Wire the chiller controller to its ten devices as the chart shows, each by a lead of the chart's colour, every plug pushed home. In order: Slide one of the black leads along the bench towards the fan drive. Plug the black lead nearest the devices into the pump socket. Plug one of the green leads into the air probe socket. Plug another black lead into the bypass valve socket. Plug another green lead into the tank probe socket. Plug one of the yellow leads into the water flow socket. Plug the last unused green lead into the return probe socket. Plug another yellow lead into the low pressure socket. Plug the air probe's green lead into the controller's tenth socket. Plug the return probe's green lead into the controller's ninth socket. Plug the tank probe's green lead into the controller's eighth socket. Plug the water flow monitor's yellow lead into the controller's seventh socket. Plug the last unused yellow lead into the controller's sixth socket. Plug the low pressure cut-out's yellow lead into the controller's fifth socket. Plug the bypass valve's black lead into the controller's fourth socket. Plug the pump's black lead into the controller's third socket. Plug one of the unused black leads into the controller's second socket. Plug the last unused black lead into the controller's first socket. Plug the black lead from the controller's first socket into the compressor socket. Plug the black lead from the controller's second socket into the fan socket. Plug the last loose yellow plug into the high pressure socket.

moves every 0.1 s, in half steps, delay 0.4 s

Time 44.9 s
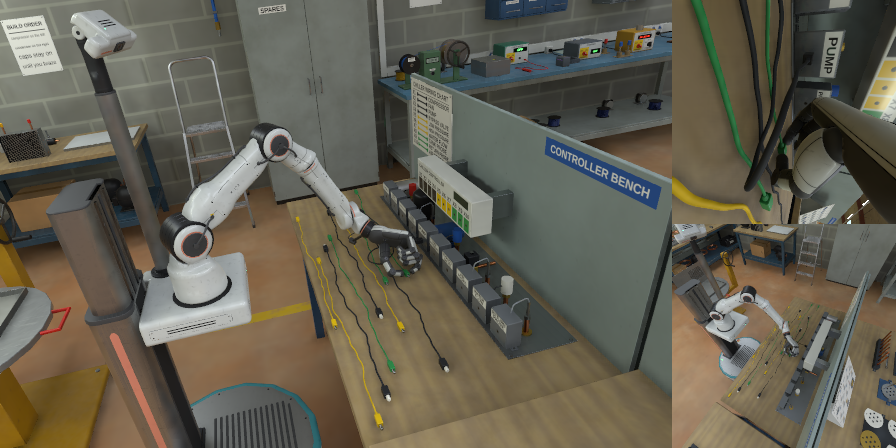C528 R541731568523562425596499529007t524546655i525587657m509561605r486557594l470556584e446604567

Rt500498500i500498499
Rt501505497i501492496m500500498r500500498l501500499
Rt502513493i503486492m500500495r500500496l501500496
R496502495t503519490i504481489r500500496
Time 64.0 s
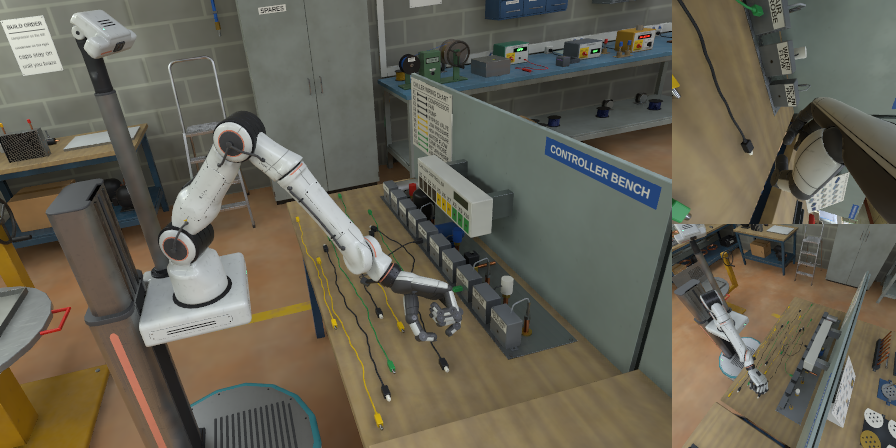C528 R549710463520573435596500529010t524544655i525590657m509562605r486557593l470555585e440580508

R500504500497502500500
R500514500494504500500
R501528502490508498500
R504538502486510496500
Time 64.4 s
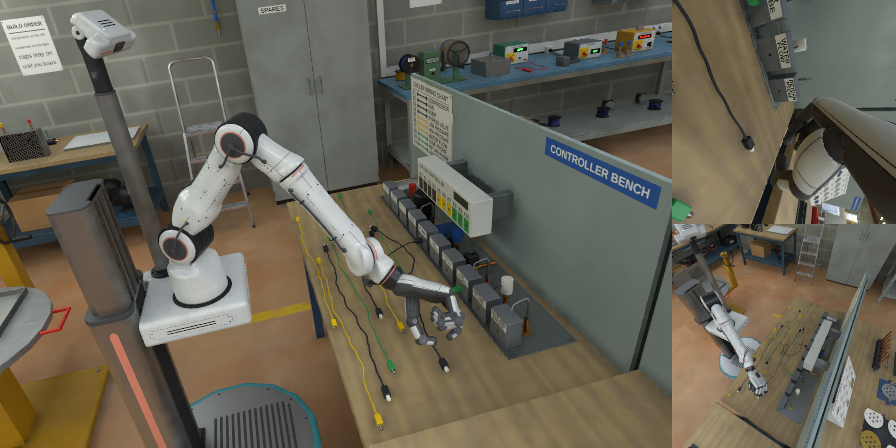C528 R549710462519573435596499527010t524544655i525590657m509562605r486557593l470555585e440581508

R504546505483510499500
R504546505483510499500
R503540503487508498500
R501532502492504497500
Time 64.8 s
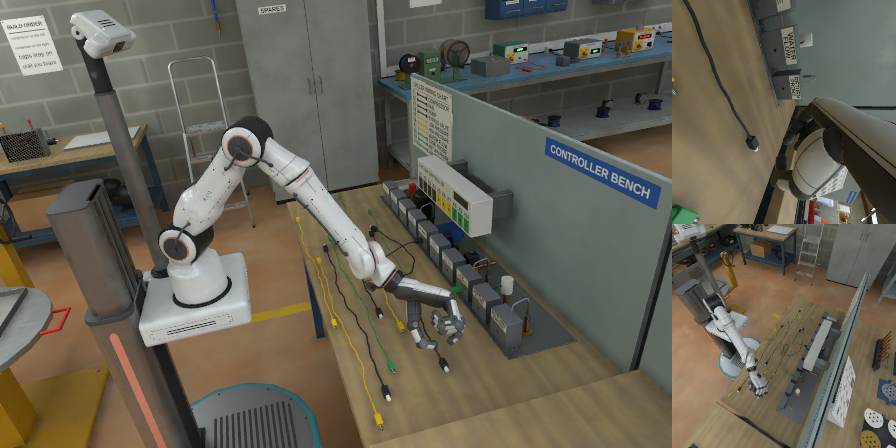C528 R550716462516569430598499522010t524544655i525590657m509562605r486557593l470555585e446585509

R498526501
R497526500
R500520500
R498518501
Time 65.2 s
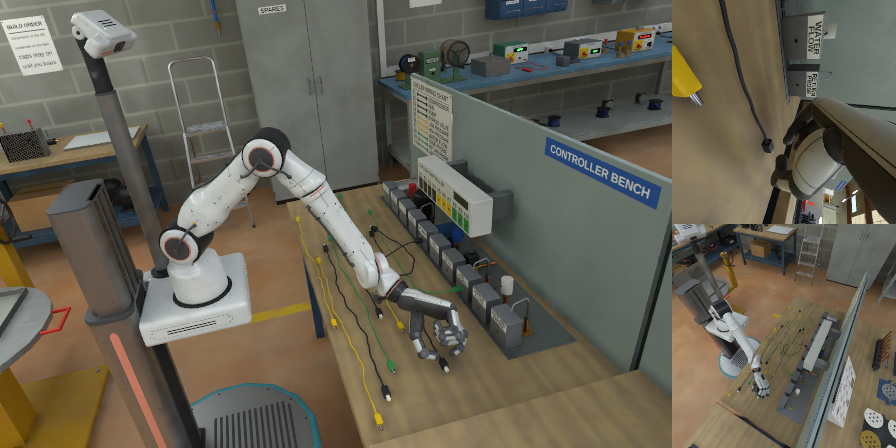C528 R550724462512562423599500516010t524544655i525590657m509562605r486557593l470555585e454593511

hold
hold
hold
hold
